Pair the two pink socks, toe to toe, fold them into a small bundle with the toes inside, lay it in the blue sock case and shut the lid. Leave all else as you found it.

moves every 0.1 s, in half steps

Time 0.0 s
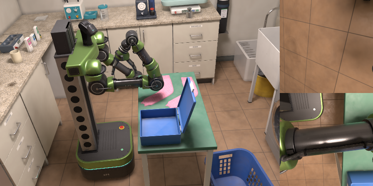C536 R456719615500600500600500507126t500425646i512574647m488574647e504743619 L565870732548588503412548494126t500575645i512426647m488426647e467803726

R497500499 L498498501
R497498499 L498496501
R497492499e500496500 L498490501e503490501
R498482501e500488500 L499482498e503482501
R498474501e500478500 L499472498e503470501
R498464501e500470500 L499464498e504460500
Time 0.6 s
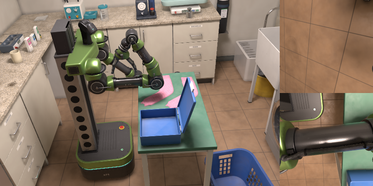C536 R456716616500600500600500507126t500425646i512574647m488574647e504741619 L565867732548588503412548494126t500575645i512426647m488426647e467801726

R497456499e500462500 L498456501e503452501
R497448499e500452500 L498446501e503446501
R497440499e500444500 L498438501e503444501
R497434499e500438500 L497432499e502444499
R497436499e500440500 L497434499e502444499
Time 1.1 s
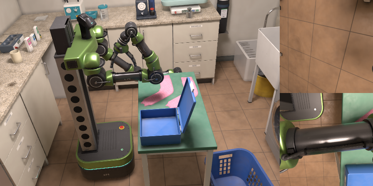C536 R456705615500600500600500507126t500425646i512574647m488574647e504730619 L565856732548588503412548494126t500575645i512426647m488426647e467792726

R497440499e500444500 L499440498e503442501
R497446499e500450500 L500444500e504442500
R498446501e500450500 L500446500e504442500
R498446501e500450500 L498444501e503444501
R498446501e500450500 L498444501e503444501
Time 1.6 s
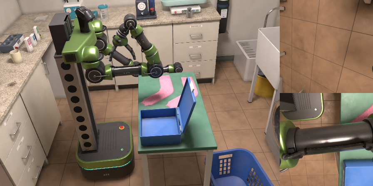C536 R456693616500600500600500507126t500425646i512574647m488574647e504718619 L565844732548588503412548494126t500575645i512426647m488426647e467780726

R497448499e500452500 L497446499e503444501
R497446499e500450500 L497446499e503442501
R497444499e500448500 L499442498e504440500
R497444499e500448500 L500442500e504440500
R497446499e500450500 L500444500e504442500
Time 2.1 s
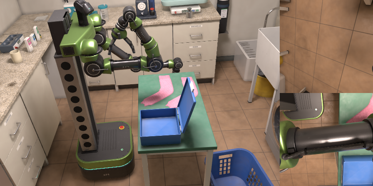C536 R456682615500600500600500507126t500425646i512574647m488574647e504707619 L565833732548588503412548494126t500575645i512426647m488426647e467769726

R497448499e500452500 L498446501e503444501
R497448499e500452500 L497446499e503444501
R498444501e500448500 L497444499e503444501
R497444499e500448500 L497444499e503444501
R497444499e500450500 L498444501e504444500
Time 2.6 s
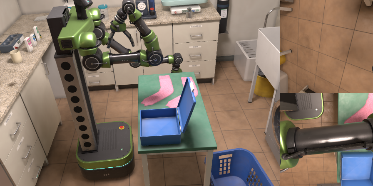C536 R456671615500600500600500507126t500425646i512574647m488574647e504696619 L565822732548588503412548494126t500575645i512426647m488426647e467758726

R497448499e500452500 L498446501e504444500
R498448501e500454500 L498448501e504444500
R498450501e498454501 L497448499e504444500
R497446499e500452500 L497446499e504442500
R496444500e500450500 L497444499e504442500
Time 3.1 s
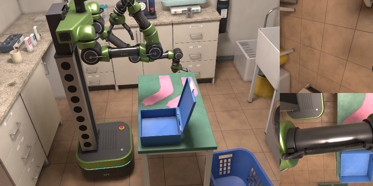C536 R456660615500600500600500507126t500425646i512574647m488574647e504685619 L565812732548588503412548494126t500575645i512426647m488426647e467748726

R496446500e500450500 L499444498e504442500
R496448500e500452500 L498446501e504444500
R497448499e500454500 L498446501e504444500
R497448499e500454500 L498446501e504442500
R497446499e500452500 L497446499e504442500
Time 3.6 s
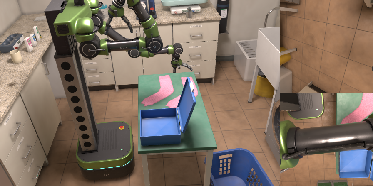C536 R456649615500600500600500507126t500425646i512574647m488574647e504674619 L565801732548588503412548494126t500575645i512426647m488426647e467737726

R497444499e500450500 L497444499e504442500
R497446499e500450500 L497444499e504442500
R497446499e500450500 L497442499e504442500
R498446501e500450500 L497444499e504440500
R498448501e500452500 L500446500e504438500
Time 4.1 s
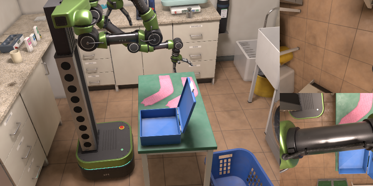C536 R456638615500600500600500507126t500425646i512574647m488574647e504663619 L565789732548588503412548494126t500575645i512426647m488426647e467726726

R497454499e498458501 L500452500e507438500
R497462499e498468501 L498460501e507446500
R497472499e500476500 L497470499e504460500
R497480499 L497482499e504474500
L497490499
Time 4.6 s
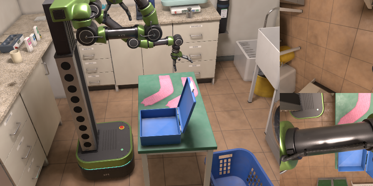C536 R456632615500600500600500507126t500425646i512574647m488574647e504656619 L565783732548588503412548494126t500575645i512426647m488426647e467716726

hold
hold
hold
R498500504502504503500t500502500i500498500m500498500 L497492499500496500500t500497500i500503500m500503500
R500504507505508509500t500511500i500489500m500489500 L498486497499492498500t500489500i500511500m500511500
R505508516511516515500t500512500i500488500m500488500 L498476492499484498500t500488500i500512500m500512500
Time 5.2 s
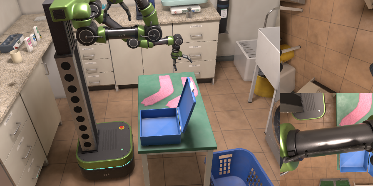C536 R457632616497600501600503504119t500431646i512567647m488567647e504656619 L565782732548588504413548492119t500569646i512433647m488433647e467716726

R509514523517522520500t500511499i500489499m500489499 L499468487501476497500t500489500i500511500m500511500
R516520532522532529500t500510499i500490499m500490499 L501458481501466497500t500489500i500511500m500511500
R522524538527542535500t500511500i500489500m500489500 L502452476501458497500t500489500i500511500m500511500
R532528544532550539500t500512500i500488500m500488500 L501448469499452498500t500489500i500511500m500511500
R541532546533556541500t500513500i500487500m500487500 L502448464499450498500t500489500i500511500m500511500
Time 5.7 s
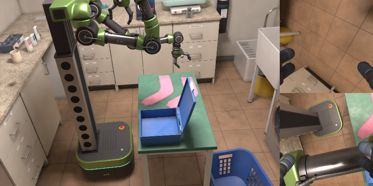C536 R461637624478595521595526481085t500448646i512550647m488550647e502670609 L565773728546587517419549469086t500552646i512449647m488449647e467717723

R549536545534558538500t500512500i500488500m500488500 L500450461497448499500t500489500i500511500m500511500
R560540544530562536500t500512500i500488500m500488500 L501454458498450501500t500489500i500511500m500511500
R570546540528564532500t500512500i500488500m500488500 L500456456497450502500t500489500i500511500m500511500
R577550536525564532500t500512500i500488500m500488500 L500460456496452505500t500488500i500512500m500512500
R582556529522564529500t500512500i500488500m500488500 L497466455494454506500t500488500i500512500m500512500
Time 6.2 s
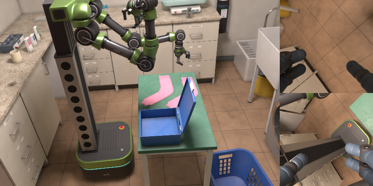C536 R474646633471581551569555452050t500466646i512533647m488533647e492693599 L566765719537588530434548442053t500535646i512465647m488465647e470714718

R585560522518562527500t500512500i500488500m500488500 L497470455494458506500t500488500i500512500m500512500
R586566517513562522500t500506500i500496500m500496500 L495476456492460507500t500488500i500513500m500513500
R587572510509560520500t500507498i500495499m500495499 L495478456491464508500t500495499i500504499m500504499
R585576504506558518500t500503500i500497500m500497500 L495480456490466506500t500488496i500509497m500509497
R584580497503556517500t500504500i500495500m500495500 L495484456490468506500t500497499i500503499m500503499
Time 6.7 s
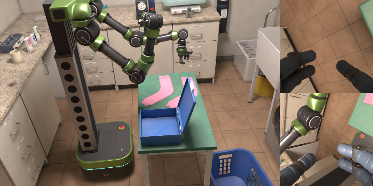C536 R493660636484572568534568435030t500477645i512523646m488523646e479710594 L565760710523591534451541423024t500520644i512479645m488479645e474709714

R583586491500556516500 L495488459490468506500t500491498i500508499m500508499
R580592486497556515500t500508498i500494499m500494499 L495490459488470507500t500502502i500500502m500500502
R578600480495554515500t500501500i500498500m500498500 L495492456487472505500t500498500i500501500m500501500
R577606474490554515500t500505499i500496499m500496499 L494496455487472505500t500504502i500498501m500498501
R574614468487554517500t500497501i500501500m500501500 L494498455487472505500
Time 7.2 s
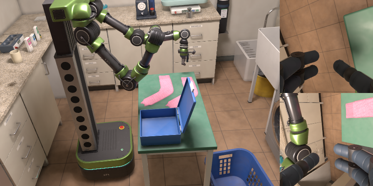C536 R510680632502573568499568427019t500482644i512518646m488518646e465722595 L564759701512595530467532411021t500519645i512481646m488481646e477705712

R571622463484554516500 L496500454485472506500
R565630457481554516500i500502501m500502501 L495502452484474505500t500501500
R560636451477552516500 L495504452484474505500
R551638445475550517500 L494506450485476502500
R545640442472548519500 L494506450485476502500
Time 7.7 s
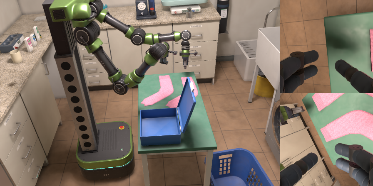C536 R524708622515583554463555425024t500479645i512520647m488520647e452731598 L563760690504598521483522404023t500521645i512481647m488481647e478703709

R536640439470544520500 L494510450485478502500
R527640438469542518500 L495510452485480502500
R519638438467538519500 L495510452485482502500
R510636438467536519500 L496510454485484502500
R501628439465532520500 L496510454486484499500
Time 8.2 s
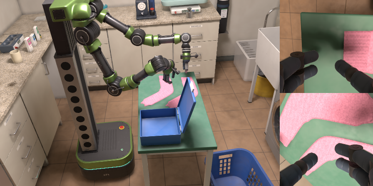C536 R529737608514594530436532430024t500479645i512520647m488520647e441736601 L563763680500599512496512401023t500521645i512481647m488481647e478703707

R495622440465528520500 L497512455486486499500
R489614442464524518500 L495512459487488498500
R487606445469522518500 L496510461488490500500
R484590453472518516500 L494508466488492500500
R485572462478514513500 L496506473
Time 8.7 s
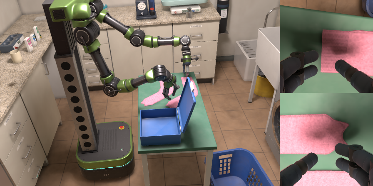C536 R527760596504600507422507437024t500479645i512520647m488520647e435738604 L563765671500600503505503400023t500521645i512481647m488481647e477703705

R488550475483510510500 L495504480493498500500
R490534483488506507500 L497502488495498499500
R493518492493504504500
L497500499
R498500501
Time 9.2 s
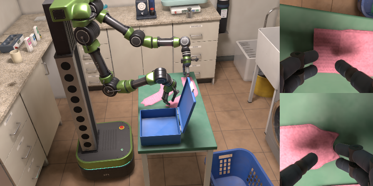C536 R526766593500600500420500440024t500479645i512520647m488520647e433738605 L562766669500600500506500400023t500521645i512481647m488481647e477704705

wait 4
R497496502 L495496503
hold
R497496502
hold
hold
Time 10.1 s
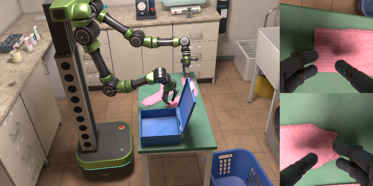C536 R526766593500600500420500440024t500479645i512520647m488520647e433738605 L562766669500600500506500400023t500521645i512481647m488481647e476704705

R498500501 L497500502
R499502503 L497502502500498500500
R499506503 L497506502500496500500
R499508503 L497510502500494500500
R498510501 L497512502500494500500
R498510501 L498512501500494500500
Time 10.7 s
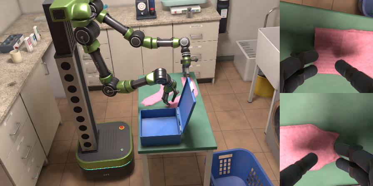C536 R526767593500600500420500440024t500479645i512520647m488520647e433738605 L562767669500600500508500400023t500521645i512481647m488481647e476705705

R499512503497500499500 L498510501500494500500
R499512503 L498510501500494500500
R499512503 L498510501500494500500
R499510503 L497512502500494500500
R498510501 L497512502
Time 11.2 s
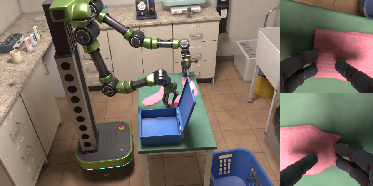C536 R526770593500600499420499440024t500479645i512520647m488520647e432739605 L562770669500600500513500401023t500521645i512481647m488481647e476705705

R498512501 L497512502500496500500
R498512501 L498512501
R498512501 L498510501
R497510502 L498510501
R497512502 L497512502
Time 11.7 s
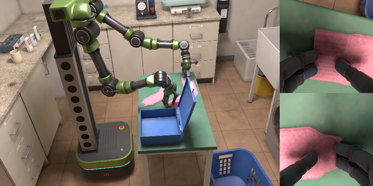C536 R526773593500600499420500440024t500479645i512520647m488520647e431739605 L562772669500600500514500401023t500521645i512481646m488481646e476704705

R498498501 L498498501i500499500m500499500
L497498502t500501500
hold
hold
Rt500499501
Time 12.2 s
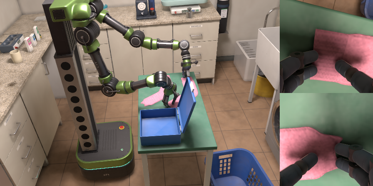C536 R526773593500600499420500440024t500479645i512520647m488520647e431739605 L562772669499600500514501401023t500521645i512480646m488480646e476705705

Lt500501501i500499501
Rt500501501i500498500m500498500 Lt500500501i500500501m500500501
R500500504t500505500i500495500m500495500 L499502498t500496500i500504500m500504500
R505502509t500506500i500495500m500495500 L499504494t500495500i500505500
R508502509t500506500i500494500m500495500 L498504489t500494500i500505500m500505500
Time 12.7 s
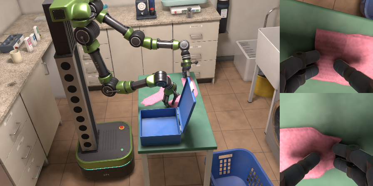C536 R527772594500600499420500440016t500484646i512516647m488516647e432739606 L562772668500600500514501401017t500518646i512484646m488483646e476704705

R508502509t500506500i500494500m500494500 L497504488t500495500i500505500m500505500
R507502508t500505500i500494500 L498504489t500495500i500505500m500504500
R506502506t500505500i500494500m500494500 L498504492t500495500i500505500m500505500
Rt500505500i500494500m500494500 Lt500495500i500504500m500504500
Rt500505500i500494500m500494500 Lt500495500i500504500m500504500
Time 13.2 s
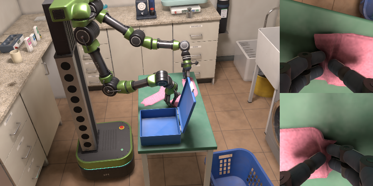C536 R528773595500600499420500440000t500491645i512508647m488509647e433738606 L563772666500600500514501401003t500510645i512490646m488490646e477703704

Rt500505500i500494499m500494499 Lt500495500i500504501m500504501
Rt500505500i500494499m500494499 Lt500495500i500504501m500504501
Rt500501500i500493499m500494499 Lt500495500i500504500m500504500
Rt500500499m500494499 Lt500494500i500506500m500506500
Rt500508496i500493496m500494497 Lt500498499m500506500
Rt500517492i500487493m500488494 Li500507499m500507499
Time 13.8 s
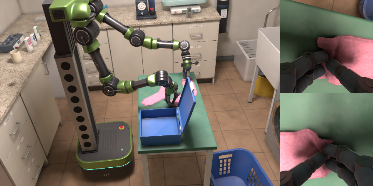C536 R528772595500600499420500440000t500492646i512505648m488504647e433738605 L563772666500600500514500401000t500508647i512494648m488493648e477703704

Rt500525486i500481489m500483490 Lt500489495i500507497m500508497
Rt500525486m500483490 Lt500479490i500513493m500513493
Rm500485492 Lt500471484i500518489m500518489
Li500519490m500519490
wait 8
R498500501 L496504500
R497494502 L494498501
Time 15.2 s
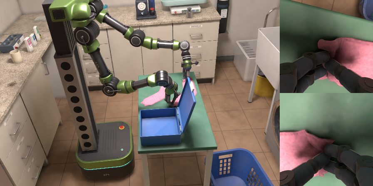C536 R528773595500600499420500440000t500496644i512506647m488500645e433738606 L563772666500600500514500401000t500506646i512495647m488494647e477703704

R490484503 L490488503
R481466507 L480472505
R469452511 L468456509
R449446516502500499500 L449448516497500499500
R431448521 L431450521
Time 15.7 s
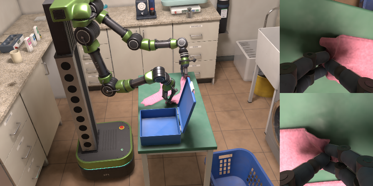C536 R523765597500600500420500440000t500496644i512506648m488500645e431739606 L557766668500600500514500401000t500506646i512495647m488494647e472710705

R416460526502500499500 L417460528
R410470529 L410472529
R406486529 L406486529
R404496530 L406498529498502501500
R406508529502502499500 L408508528
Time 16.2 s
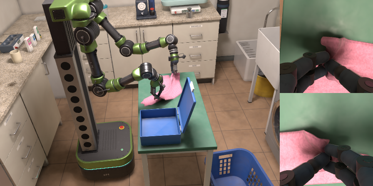C536 R504761602501600500420501440000t500496644i512506647m488500645e415741610 L539761673500600499514499401000t500506646i512495647m488494647e456724709

R410516529 L414516527
R419524524 L421524523
R429530521 L430530520
R445534516 L445532516
R459534513 L459534513
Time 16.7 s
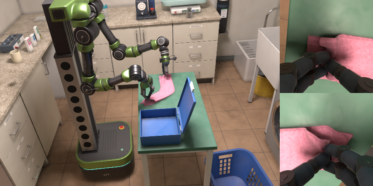C536 R489766607502600501419502441000t500496644i512506647m488500645e397740615 L525767677500600498513498401000t500506646i512495647m488494647e441733713

R475528508 L475528508
R486522504 L487524505
hold
R498506501 L498506501
hold
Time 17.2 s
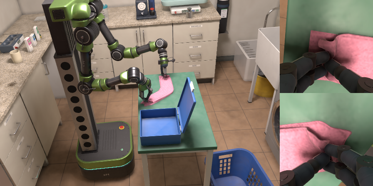C536 R487770608501600501419502441000t500496644i512506647m488500645e392739616 L523771678500600498513498401000t500506646i512495647m488494647e438734714

hold
hold
hold
hold
hold
R497500499 L499500498
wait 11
Rt500520488i500480490m500488493 Lt500475486i500518491m500518491
Rt500508494i500492494m500498497 Lt500488492i500506495m500506495
Rt500487500i500511499m500512501 Lt500512498i500485499m500486499
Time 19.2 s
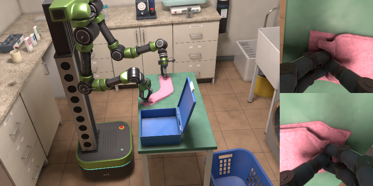C536 R487770608501600501419502441000t500496644i512506647m488501645e392739616 L523771678500600498513498401000t500506646i512495647m488494647e438734714

Rt500479501i500522500m500527502 Lt500522499i500477500m500479500
Rt500478502i500525500 Lt500524501i500477501m500477501
Rt500480501i500518500m500521501 Lt500522501i500480501m500480501
Rt500489500i500508499m500510500 Lt500512500i500489500m500489500
Rt500494500i500502500 Lt500506500
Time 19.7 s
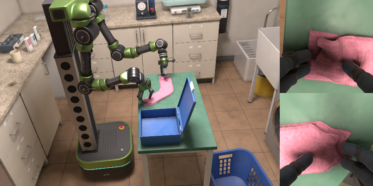C536 R487770608501600501419502441042t500470645i512530646m488528647e392739616 L523771678500600498513498401047t500533646i512469647m488469647e438734714

hold
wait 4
R500500500 L498500501499502498500
L497500499
R502500499 L496500498499504498500
L497498495500506500500
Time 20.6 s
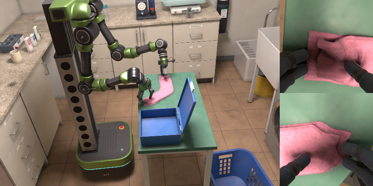C536 R487770607501600501419502441044t500469645i512530647m488530647e392739616 L523771678500600498512498401050t500534646i512467646m488467647e438734714

R501500497500498500500 L497498495500506500500
R501500497 L497498495500506500500
R502500496 L497498495500506500500
L497498495500508500500
R502500499 L497498495500508500500
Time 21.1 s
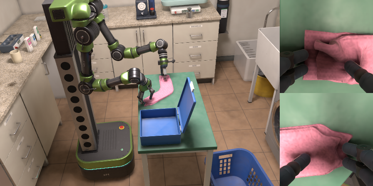C536 R488771607501600501420502440044t500469645i512530647m488530647e393739616 L522771677500600498508498400050t500534646i512467646m488467647e438734714

R502500499 L497500495
R502504499 L497502495499504498500
R500506500 L498506497499504498500
R500510500 L497508499
R498510501500498500500 L497510499
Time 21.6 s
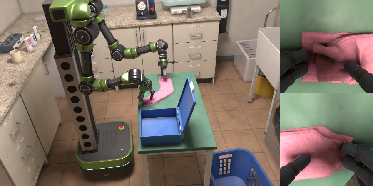C536 R489772607501600501420502440044t500469645i512530647m488530647e393740616 L522772676501600498504498400050t500534646i512467646m488467647e439734713

R498510501 L498510501
R498508501 L498510501
hold
Rt500500501
hold
Li500500501
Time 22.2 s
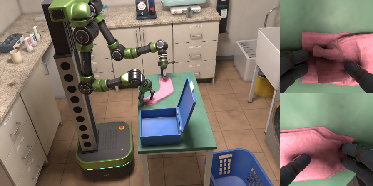C536 R489772607502600501420502440043t500470645i512530647m488530646e393739616 L522772676501600498504498400050t500534645i512467646m488467646e439734713

hold
Rm500501500
Rt500500501i500499500m500500501 Lt500499500i500501501m500500501
R501506502t500505500i500495500m500495500 L498508497t500495500i500505500m500504500
R505506504 L498508492
R507508508t500505500i500495500m500495500 L497508488t500495500i500505500m500505500
R507508508t500505500i500495500m500495500 L497508488t500495500i500505500m500504500
R506506506t500504500i500495500m500495500 L497508488t500495500m500504500
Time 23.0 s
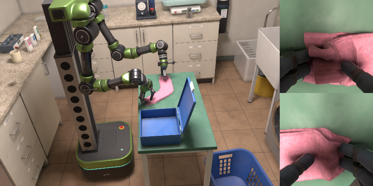C536 R490772608502600501420502440033t500475645i512525647m488525647e394740615 L522772674501600498504498400040t500528645i512471646m488471646e439734713

R506506506t500504500i500495500m500495500 L497508488t500496500i500504500m500504500
R506506506t500504500i500495500m500495500 L497508488t500496500i500504500m500504500
R506506506t500504501i500495500m500495500 L497508488t500496501i500504501m500504501
R506506506t500503501i500495500m500495500 L497506488t500497501i500504501m500504501
R506506506t500503501i500495500m500495500 L497506488t500497501i500504501m500504501
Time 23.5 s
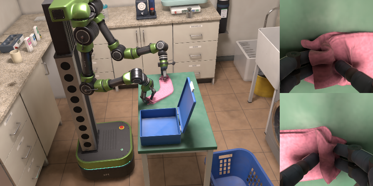C536 R492772609502600501420502440018t500482645i512518646m488518646e395740614 L522772672501600498504498400026t500520645i512476646m488476646e439734712

R505506504t500503501i500495500m500495500 L497508488t500496500i500505500m500505500
R505506504t500503501i500495500m500495500 L498508489t500496500i500505500m500505500
R505506504t500503501i500495500m500495500 L498508489t500496500i500505500m500505500
R505506504t500503501i500495500m500495500 L498508489t500497501i500505500m500505500
R503506505t500503501i500495500m500495500 L498508489t500497501i500504500m500504500
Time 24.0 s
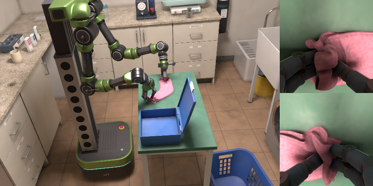C536 R493772610502600501420502440006t500489645i512512647m488512647e397740614 L522772670501600498504498400013t500513644i512483646m488483646e440733711

Rt500503501i500495500m500494500 Lt500497501i500504500m500504500
Rt500504501i500494500m500494500 Lt500497501i500504501m500504501
Rt500499500i500494499m500493499 Lt500497501m500504501
Ri500493499m500497499 Lt500497501i500505500m500505500
Ri500492499 Lt500496500i500506499m500506499
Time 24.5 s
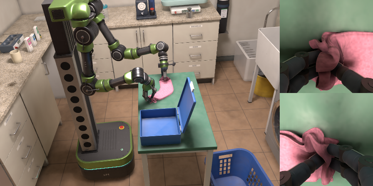C536 R493772610502600501420502440001t500490645i512508648m488509648e397740614 L522772669501600497504497400005t500508646i512486647m488487647e440733711

Ri500492499 Lt500500499i500507500m500506500
R498508501t500505498i500494497m500493497 Lt500500499i500502499m500506499
Rt500514494i500489493m500486494 L497510502m500507499
Rt500522489i500483490m500480491 L497510502501500502500t500499500m500507499
Rt500522488i500482490m500481490 Lt500495498i500506498m500505498
Rm500482491 Lt500487494i500513496m500511495
